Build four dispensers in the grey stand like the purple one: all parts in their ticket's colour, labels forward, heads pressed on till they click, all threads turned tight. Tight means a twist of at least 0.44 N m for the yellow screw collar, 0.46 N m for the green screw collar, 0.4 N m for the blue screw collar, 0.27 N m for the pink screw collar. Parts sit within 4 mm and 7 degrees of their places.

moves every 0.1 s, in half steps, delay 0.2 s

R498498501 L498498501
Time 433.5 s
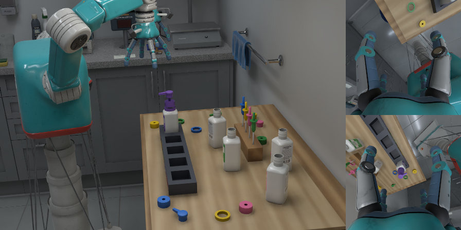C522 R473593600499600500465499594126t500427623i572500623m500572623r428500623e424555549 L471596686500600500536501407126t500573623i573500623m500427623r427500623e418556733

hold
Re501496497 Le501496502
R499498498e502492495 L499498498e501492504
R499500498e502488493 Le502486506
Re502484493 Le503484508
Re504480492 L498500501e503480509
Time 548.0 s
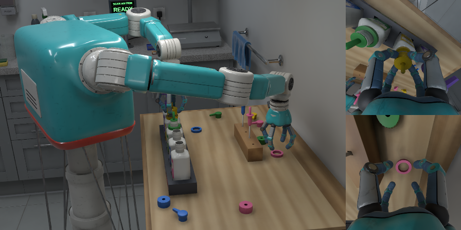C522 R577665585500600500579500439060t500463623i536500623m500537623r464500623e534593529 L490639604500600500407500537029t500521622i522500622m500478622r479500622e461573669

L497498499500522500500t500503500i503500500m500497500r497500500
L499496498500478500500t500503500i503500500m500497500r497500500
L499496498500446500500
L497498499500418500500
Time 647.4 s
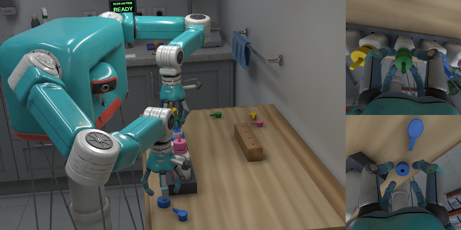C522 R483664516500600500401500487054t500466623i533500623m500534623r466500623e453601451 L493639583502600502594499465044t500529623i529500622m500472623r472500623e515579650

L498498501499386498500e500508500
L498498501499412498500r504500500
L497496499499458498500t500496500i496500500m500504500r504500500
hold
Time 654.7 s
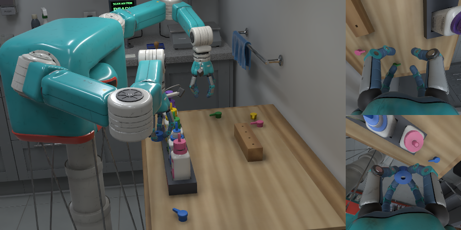C522 R480629538500600500495500400030t500478622i521500622m500521622r478500621e474583466 L521639643500600501425500434048t500531623i531500623m500469623r469500624e489565705

R508484529500424500500 L538554580499472498500
R508484529500424500500 L538556580499472498500
R510484528500424500500 L536554576500474500500e492512507
R512486528500424500500 L530546566500478500500
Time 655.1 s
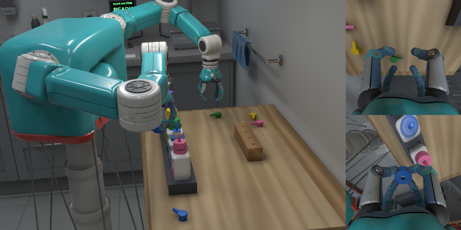C522 R482626544500600500549500413030t500478622i521500622m500521622r478500621e478581472 L529652661500600500440500420048t500531623i531500623m500469623r469500624e484569709

R514488527499424498500 L525536551499484498500
R514488527499424498500 L515526535
R517488528500424500500 L508516521
R518490525500424500500 L503506509
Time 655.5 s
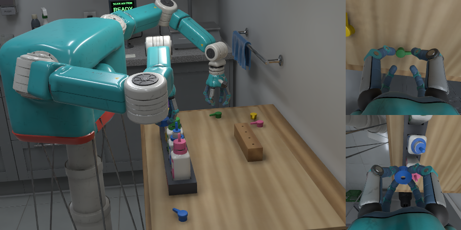C522 R485624550500600500588500453030t500478622i521500622m500521622r478500621e481579479 L535660672500600500450500413048t500531623i531500623m500469623r469500624e484571710

R520490525500424500500 L501500502500498500500
R521490522500426500500 L498496501
R521492522500432500500 L498496501
R521494522500444500500
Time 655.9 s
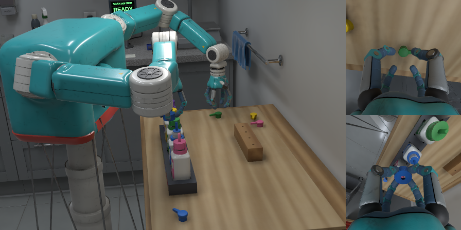C522 R490622556500600500600500507030t500478622i521500622m500521622r478500621e483577484 L536662673500600500451500413048t500531623i531500623m500469623r469500624e484572710

R520492520500458500500
R519494517500476500500
R516496513
R509496507
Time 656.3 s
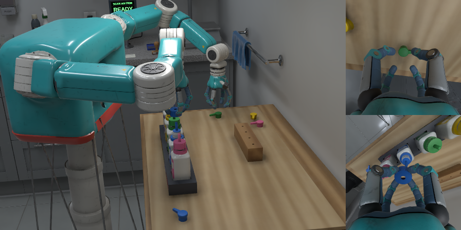C522 R494621560499600500593501538030t500478622i521500622m500521622r478500621e485576489 L536662673500600500451500413048t500531623i531500623m500469623r469500624e484572710

hold
hold
hold
R496506501
R492516503
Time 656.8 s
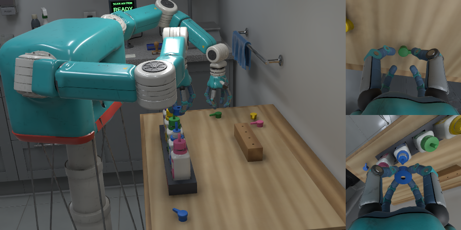C522 R496621561500600500592500538030t500478622i521500622m500521622r478500621e485576490 L536661673500600500451500413048t500531623i531500623m500469623r469500624e484572710

R488528502
R488534502
R490536502
R492532503
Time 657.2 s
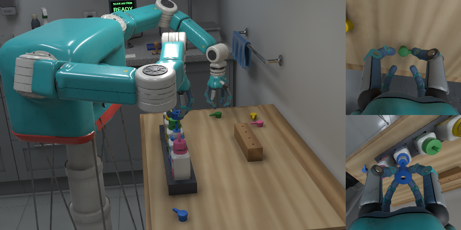C522 R494627561500600500592500538030t500478622i521500622m500521622r478500621e485579490 L536662673500600500451500413048t500531623i531500623m500469623r469500624e484572710

R494524502
R497514499
R497506499
hold
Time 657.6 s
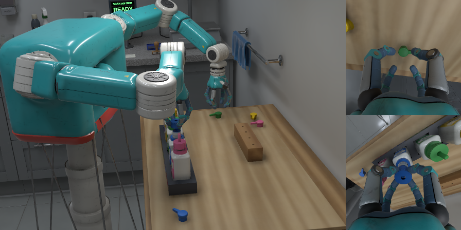C522 R493632562500600500592500538030t500478622i521500622m500521622r478500621e485583490 L536662673500600500451500413048t500531623i531500623m500469623r469500624e484572710

hold
R498498501
R498506501
R498516501
R500518500
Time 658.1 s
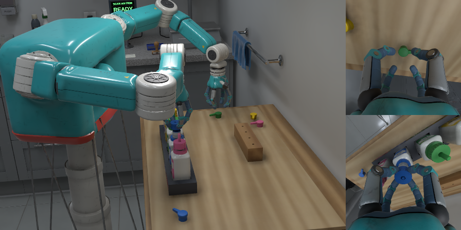C522 R493633562500600500592500538030t500478622i521500622m500521622r478500621e485583489 L536661673500600500451500413048t500531623i531500623m500469623r469500624e484572709

R500516500499504498500
R498510501499524498500
R498504501500548500500
R498502501500572500500
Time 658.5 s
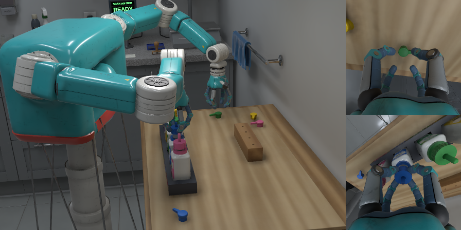C522 R493637562500600500595500532029t500478622i521500622m500521621r478500621e484585490 L536661673500600500451500413048t500531623i531500623m500469623r469500624e484572709

R497502499500590500500
R497500499500596500500
R498500501500596500500
R498500501500596500500
